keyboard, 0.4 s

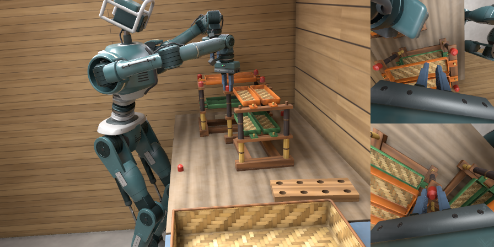R 165 412 1712, 1 100 0, -74 1 67, 22. L 123 313 1837, 0 100 0, -91 0 42, 18. Base. Camera 1478, -2 31 95, 100 8 0

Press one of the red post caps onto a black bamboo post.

R> r15 w1 x22
